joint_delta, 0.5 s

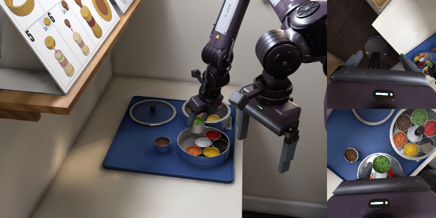R joints 8 122 -76 124 -20 -21 3, 159 -569 106, 3 -34 -94, -100 -9 0, 55. L joints 156 -3 -123 105 -32 54 -152, 369 -72 397, 0 0 -100, 0 -100 0, 110. Torso joints 757. Base. Camera 880 387 908, -44 -72 -54, -86 52 1

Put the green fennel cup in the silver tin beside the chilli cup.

R498492501494495500505490 L500500500501500500500500 B500500500
